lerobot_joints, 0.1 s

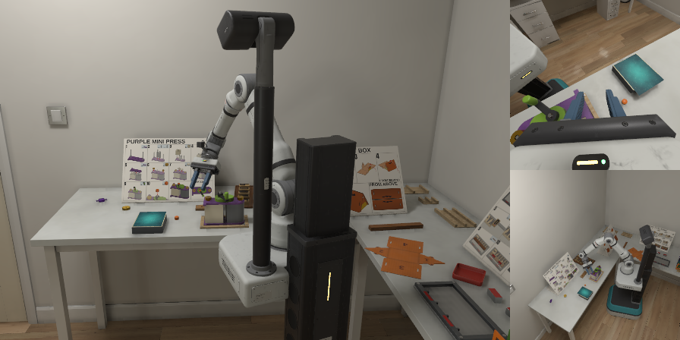R joints -10 32 104 37 77 34, 465 201 150, -51 50 -69, 70 72 0, 41. Torso joints 443. Base. Camera -1053 566 711, 88 -36 -30, -37 -93 1
{"j1.pos": -9.7, "j2.pos": 32.5, "j3.pos": 104.5, "j4.pos": 36.6, "j5.pos": 77.3, "j6.pos": 34.2, "grip.pos": 37, "t1.pos": 443.4, "forward.pos": 0.0, "left.pos": 0.0, "turn_left.pos": 0.0}

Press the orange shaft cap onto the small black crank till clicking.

{"j1.pos": -11.1, "j2.pos": 32.3, "j3.pos": 108.5, "j4.pos": 46.1, "j5.pos": 64.4, "j6.pos": 41.4, "grip.pos": 37, "t1.pos": 443.4, "forward.pos": 0.0, "left.pos": 0.0, "turn_left.pos": 0.0}
